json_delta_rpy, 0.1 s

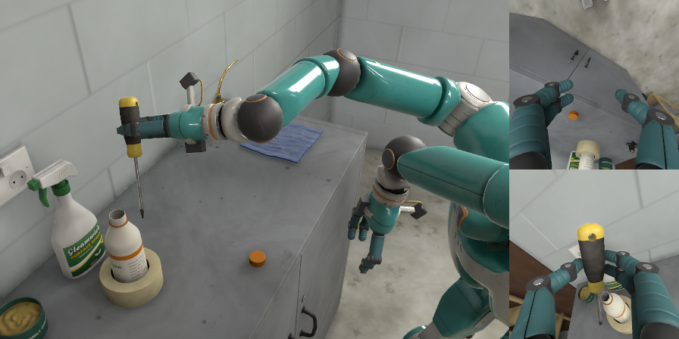R 771 -224 363, 79 -56 -25, -61 -66 -44, 25, tips 0 -22 145, 12 20 146, -12 19 146. L 395 -43 120, 14 -12 -98, 31 95 -7, 61, tips 0 40 146, 12 -38 147, -12 -39 147. Camera 787 497 796, -25 -76 -60, -95 31 -1

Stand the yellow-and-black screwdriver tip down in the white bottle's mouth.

{"right": {"position": {"x": 8.7, "y": 2.4, "z": 2.0}, "rotation": {"roll": -4.0, "pitch": 0.8, "yaw": 0.5}, "grip": 0.08}}
